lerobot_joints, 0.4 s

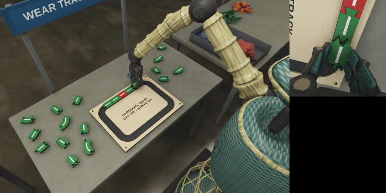R joints 136 12 2 98 -16 -39 -61, 776 -305 60, 0 0 -100, 92 -40 0, 43. Torso joints 636. Base. Camera 330 549 1090, 26 -57 -78, -91 -41 0
{"j1.pos": 136.1, "j2.pos": 11.7, "j3.pos": 1.8, "j4.pos": 98.2, "j5.pos": -15.9, "j6.pos": -38.5, "j7.pos": -60.9, "grip.pos": 38, "t1.pos": 635.6, "forward.pos": 0.0, "left.pos": 0.0, "turn_left.pos": 0.0}

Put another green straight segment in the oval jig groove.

{"j1.pos": 136.0, "j2.pos": 11.7, "j3.pos": 1.8, "j4.pos": 98.2, "j5.pos": -16.0, "j6.pos": -38.4, "j7.pos": -61.0, "grip.pos": 30, "t1.pos": 635.6, "forward.pos": 0.1, "left.pos": 0.0, "turn_left.pos": 0.0}
